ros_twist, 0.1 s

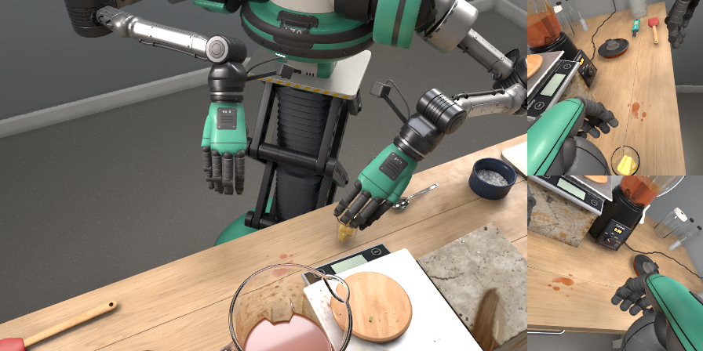R 439 1 158, 0 0 -100, 94 34 0, 63, tips 15 8 124, 21 86 125, 4 86 125, -12 87 122, -28 88 109. L 397 217 127, -10 -33 -94, -96 26 1, 70, tips 15 -4 125, 21 -90 126, 4 -89 125, -12 -90 122, -27 -91 108. Camera 1017 274 822, -64 -24 -73, -35 94 0

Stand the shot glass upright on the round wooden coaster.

right_twist: {linear: {x: 0.000, y: 0.000, z: 0.000}, angular: {x: 0.00, y: 0.00, z: 0.00}}
right_gripper: {position: 0.063}
right_thumb: {thumb_x: 0.000, thumb_y: 0.000, thumb_z: 0.000}
right_index: {index_x: 0.000, index_y: 0.000, index_z: 0.000}
right_middle: {middle_x: 0.000, middle_y: 0.000, middle_z: 0.000}
right_ring: {ring_x: 0.000, ring_y: 0.000, ring_z: 0.000}
right_little: {little_x: 0.000, little_y: 0.000, little_z: 0.000}
left_twist: {linear: {x: 0.004, y: -0.007, z: -0.027}, angular: {x: 0.00, y: 0.00, z: 0.00}}
left_gripper: {position: 0.071}
left_thumb: {thumb_x: 0.000, thumb_y: 0.000, thumb_z: 0.000}
left_index: {index_x: 0.000, index_y: 0.000, index_z: 0.000}
left_middle: {middle_x: 0.000, middle_y: 0.000, middle_z: 0.000}
left_ring: {ring_x: 0.000, ring_y: 0.000, ring_z: 0.000}
left_little: {little_x: 0.000, little_y: 0.000, little_z: 0.000}
